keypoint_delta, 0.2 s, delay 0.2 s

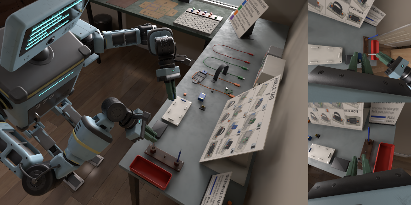R 30 681 421, 67 74 -4, -6 0 -100, 15. L 105 612 577, 20 75 -63, -60 -41 -68, 13. Camera 806, 4 75 66, 100 -5 0

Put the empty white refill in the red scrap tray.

R502503500500501485502501515 L500500500502502503497498497
